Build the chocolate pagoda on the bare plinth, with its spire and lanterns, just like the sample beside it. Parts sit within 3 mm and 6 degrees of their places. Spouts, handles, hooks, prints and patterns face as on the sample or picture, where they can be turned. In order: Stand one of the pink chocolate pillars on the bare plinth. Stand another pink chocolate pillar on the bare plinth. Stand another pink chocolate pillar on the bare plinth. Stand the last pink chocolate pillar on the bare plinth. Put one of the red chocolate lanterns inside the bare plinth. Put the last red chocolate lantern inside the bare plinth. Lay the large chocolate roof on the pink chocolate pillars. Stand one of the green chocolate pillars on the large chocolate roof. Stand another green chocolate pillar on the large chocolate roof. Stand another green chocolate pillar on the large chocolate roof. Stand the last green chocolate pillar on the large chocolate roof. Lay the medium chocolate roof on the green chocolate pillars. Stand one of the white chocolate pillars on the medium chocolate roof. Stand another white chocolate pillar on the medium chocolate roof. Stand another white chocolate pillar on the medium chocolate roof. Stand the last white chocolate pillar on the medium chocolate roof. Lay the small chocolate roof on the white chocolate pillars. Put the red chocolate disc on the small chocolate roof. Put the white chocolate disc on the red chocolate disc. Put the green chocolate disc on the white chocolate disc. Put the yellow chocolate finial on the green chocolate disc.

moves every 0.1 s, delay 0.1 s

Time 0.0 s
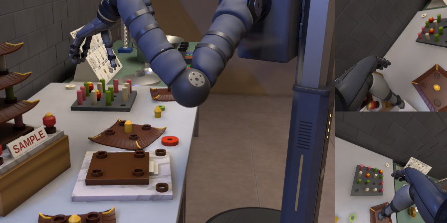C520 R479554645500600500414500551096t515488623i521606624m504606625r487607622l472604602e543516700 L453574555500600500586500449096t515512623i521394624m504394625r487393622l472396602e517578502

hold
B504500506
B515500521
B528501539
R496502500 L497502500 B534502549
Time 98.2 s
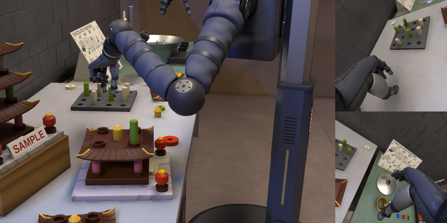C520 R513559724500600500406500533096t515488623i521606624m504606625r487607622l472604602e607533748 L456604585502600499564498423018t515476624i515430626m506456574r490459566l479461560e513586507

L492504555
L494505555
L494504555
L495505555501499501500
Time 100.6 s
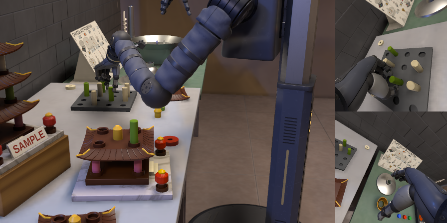C520 R513560724500600500406500533096t515488623i521606624m504606625r487607622l472604602e608533748 L450622649500600500563500422018t515476624i515430626m506456574r490459566l479461560e495600561

hold
Lt500495500i500506500
hold
Li500506500
Lt500496500i500507500
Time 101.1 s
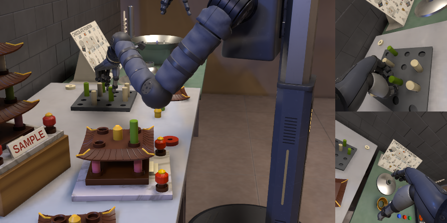C520 R513560724500600500406500533096t515488623i521606624m504606625r487607622l472604602e608533748 L449622649499600500563500422013t515473624i515434626m506456574r490459566l479461560e495600561

Lt500496500i501507500
Lt500496500i501507500
Lt500498499i501504498
Lt500494498i501508497m500500498r500500498l500500498
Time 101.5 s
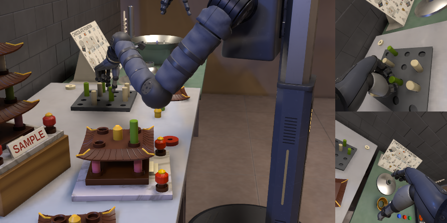C520 R513560724500600500406500533096t515488623i521606624m504606625r487607622l472604602e608533748 L449622649499600500563500422008t515470625i516439626m506456574r490459566l479461560e495600561

L500498500t501492498m500500497r500500497l500500497
L500492500t501491498m500500497
L500485498m500500497r500500497l501500497
L499480495m500500497r500500497
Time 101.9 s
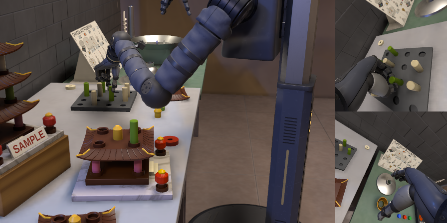C520 R513560724500600500406500533096t515488623i521606624m504606625r487607622l472604602e608533748 L449621649500600500563500422007t515470624i516440626m507456571r490459563l479461557e495600561

L499476487501499500500t501493498i501508498m500500497l501499498
L498472475500497500500m500500497r500500497l500499498
L498470463500496500500
L497470455500496499500m500500497r500499498l500499498
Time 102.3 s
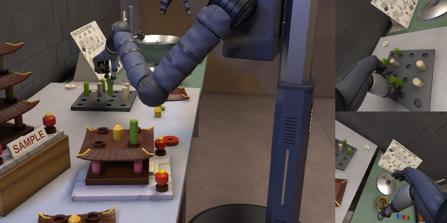C520 R513560724500600500406500533096t515488623i521606624m504606625r487607622l472604602e608533748 L449613645499600501564501423007t515470624i516440626m507456568r490459561l479460555e493597558

L498473451500496499500
L498475450499496500500
L499477449499495500500i501507498r499499499
L499478447500495499500
